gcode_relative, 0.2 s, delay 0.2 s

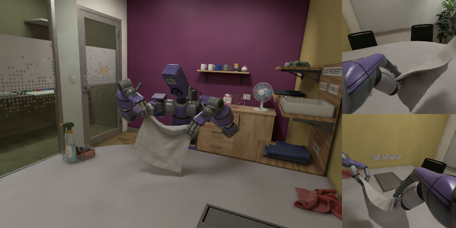R 627 -116 361, -6 51 -86, 85 48 23, 0, tips 14 42 123, 22 53 125, 4 54 125, -13 48 122. L 622 117 272, -3 -48 -88, -97 23 -9, 0, tips 19 -45 122, 23 -57 126, 5 -52 124, -12 -49 121. Base. Camera 1699 204 617, -96 -17 -22, -19 98 4

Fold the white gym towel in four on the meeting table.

T1 G91 G1 X9.7 Y-2.8 Z-9.7 A2.3 B1.6 C-4.2 S0.0
T2 G91 G1 X11.2 Y3.7 Z16.4 A3.2 B-1.9 C1.7 S0.0
